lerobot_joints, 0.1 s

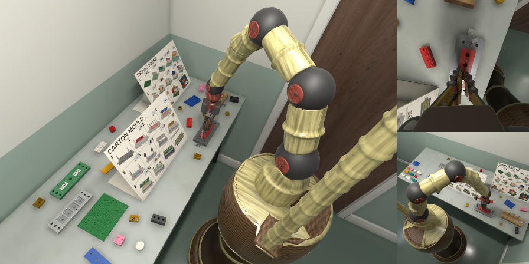R joints 29 21 44 93 0 23 37, 471 -243 60, 0 0 -100, -91 -41 0, 5. Torso joints 303. Base. Camera 99 542 993, 31 -58 -75, -81 -58 11
{"j1.pos": 28.9, "j2.pos": 20.7, "j3.pos": 43.5, "j4.pos": 92.5, "j5.pos": -0.1, "j6.pos": 23.2, "j7.pos": 37.1, "grip.pos": 3, "t1.pos": 303.0, "forward.pos": 0.0, "left.pos": 0.0, "turn_left.pos": 0.0}

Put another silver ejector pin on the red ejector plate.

{"j1.pos": 28.9, "j2.pos": 20.8, "j3.pos": 43.5, "j4.pos": 92.5, "j5.pos": -0.1, "j6.pos": 23.2, "j7.pos": 37.1, "grip.pos": 11, "t1.pos": 303.0, "forward.pos": 0.2, "left.pos": -0.1, "turn_left.pos": 0.0}
